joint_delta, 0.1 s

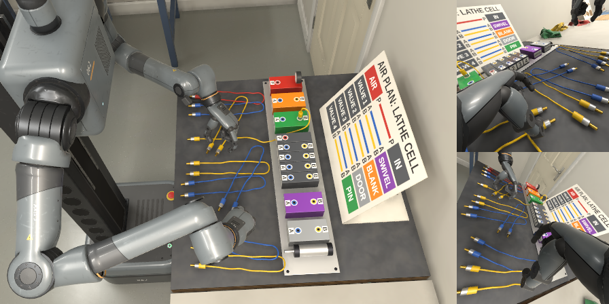R joints -15 60 7 121 84 -68 -39, 436 -348 136, -1 0 -100, 57 82 0, 39, tips 17 9 116, 27 84 117, 6 44 75, -13 40 67. L joints -8 21 -37 118 28 -55 16, 403 -7 34, -19 -41 -89, -87 48 -4, 39, tips 16 -8 116, 27 -84 117, 6 -44 75, -13 -40 67. Torso joints 720. Base. Camera 451 -737 1137, -2 54 -84, 100 -4 -5

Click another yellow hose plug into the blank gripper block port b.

R500500500500500500500501t500500500i500500500m500500500r500500500 L500500500500500499500501t500500500i500501500m500499499r500500500 B500500500
